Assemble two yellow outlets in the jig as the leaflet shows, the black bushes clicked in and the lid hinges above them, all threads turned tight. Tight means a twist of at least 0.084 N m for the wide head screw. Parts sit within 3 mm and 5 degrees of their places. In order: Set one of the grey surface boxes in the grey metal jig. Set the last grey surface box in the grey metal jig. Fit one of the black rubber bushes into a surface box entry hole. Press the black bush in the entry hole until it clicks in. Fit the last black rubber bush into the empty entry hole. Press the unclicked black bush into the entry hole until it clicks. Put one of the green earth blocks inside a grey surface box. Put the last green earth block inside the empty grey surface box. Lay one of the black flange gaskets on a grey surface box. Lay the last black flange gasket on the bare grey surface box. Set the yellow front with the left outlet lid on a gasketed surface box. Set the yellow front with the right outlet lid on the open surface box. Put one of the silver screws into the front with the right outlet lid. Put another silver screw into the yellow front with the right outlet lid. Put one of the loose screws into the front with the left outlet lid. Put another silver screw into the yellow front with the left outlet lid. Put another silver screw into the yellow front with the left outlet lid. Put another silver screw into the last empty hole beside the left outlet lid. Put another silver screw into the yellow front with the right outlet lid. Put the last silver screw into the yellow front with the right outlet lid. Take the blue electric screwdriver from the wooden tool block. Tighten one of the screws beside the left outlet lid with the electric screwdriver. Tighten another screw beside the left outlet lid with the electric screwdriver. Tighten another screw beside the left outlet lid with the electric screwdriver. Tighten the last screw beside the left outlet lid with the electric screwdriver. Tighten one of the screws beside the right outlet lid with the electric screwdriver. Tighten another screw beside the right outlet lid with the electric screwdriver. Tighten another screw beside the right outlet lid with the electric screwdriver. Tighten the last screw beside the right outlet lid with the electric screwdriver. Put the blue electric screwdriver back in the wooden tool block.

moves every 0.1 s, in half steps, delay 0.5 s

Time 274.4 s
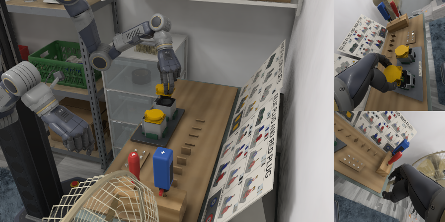C534 R440641415500600500594500467026t515518624i515575625m506543574r490541566l479539560e366639455 L498649513500600499473501596052t515487624i524419626m506419625r490458556l478458551e431637557

hold
L498500501502498499500
hold
L498502501
L498504501
L498508501
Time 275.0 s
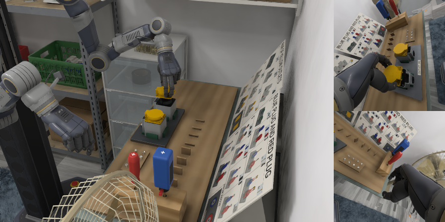C534 R440641415500600500594500467026t515518624i515575625m506543574r490541566l479539560e366639455 L499650513500600499473501596052t515487624i524419626m506419625r490458556l478458551e430637557

L498510501
L498514501
L496516501
L498516501
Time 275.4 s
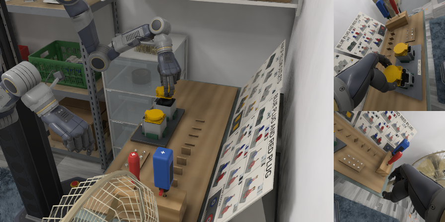C534 R440641415500600500594500467026t515518624i515575625m506543574r490541566l479539560e366639455 L499650514500600500472500596052t515487624i524419626m506419625r490458556l478458551e430637557

L498516501
L498518501
L498520501
L498520501
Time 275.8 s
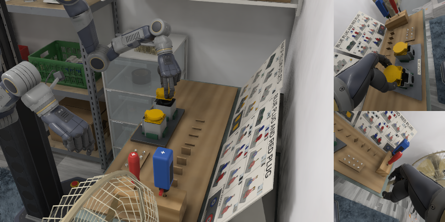C534 R440641415500600500594500467026t515518624i515575625m506543574r490541566l479539560e366639455 L499652514500600500472500596052t515487624i524419626m506419625r490458556l478458551e428637556

L498516501500498500500
L498508501
hold
hold
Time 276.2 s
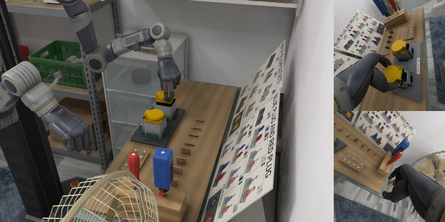C534 R440641415500600500594500467026t515518624i515575625m506543574r490541566l479539560e366639455 L499656514500600500472500596052t515487624i524419626m506419625r490458556l478458551e427638556

Lt501496500i499503500m500501500
Lt500499500i500500501m500500501
Lt500501500i500498500m500498500
Lt500503500i500497500m500497500
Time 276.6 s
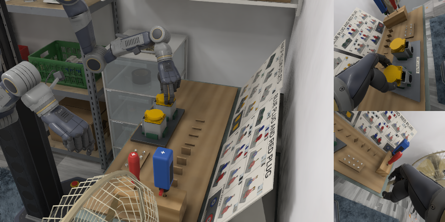C534 R440641415500600500594500467026t515518624i515575625m506543574r490541566l479539560e366639455 L499658514500600500471500596053t515487624i524419626m506419625r490458556l478458551e426638556

Lt500504500i500496499m500496499
Lt500505500r500501502l500501501
Lt500503500m500498500r501503503l501502505
Lr500501506l500501504
Lr500500504l501502504
Lr500500503l500501504
Lr500500502l501501504
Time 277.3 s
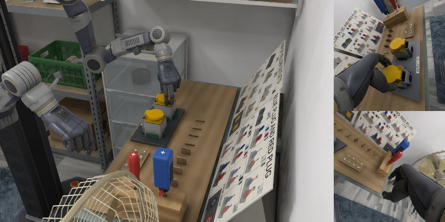C534 R440641415500600500594500467026t515518624i515575625m506543574r490541566l479539560e366639455 L499659514500600500471500596063t515492624i524414625m506414625r490459557l478459551e426638556

Lr500500502
Lr500500502
L498490501r500500502l500500501
L498468501r500500502
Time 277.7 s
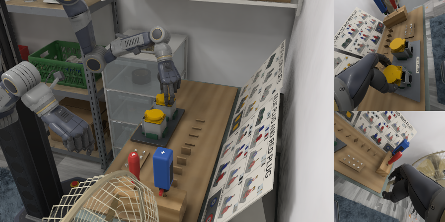C534 R440641415500600500594500467026t515518624i515575625m506543574r490541566l479539560e366639455 L499659514500600500471500596064t515493624i524414625m506414625r490460562l478461557e426638556

L494454502500496500500
L490456507500486500500
L483468512500476500500
L478482516500468500500
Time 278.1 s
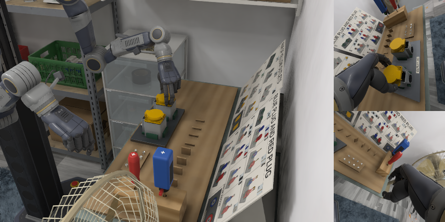C534 R440641415500600500594500467026t515518624i515575625m506543574r490541566l479539560e366639455 L499658514500600500471500596064t515493624i524414625m506414625r490460565l479461559e426638556

L475488519500464500500
L475490519500462500500
L475490519500462500500
L477490520500462500500
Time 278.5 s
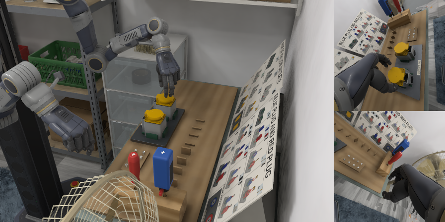C534 R440641415500600500594500467026t515518624i515575625m506543574r490541566l479539560e366639455 L496648515500600500459500591064t515493624i524414625m506414625r490460566l479461560e426638556

L475490521501462502500
L475490519501464502500
L475490519500464500500
L475490519502462499500
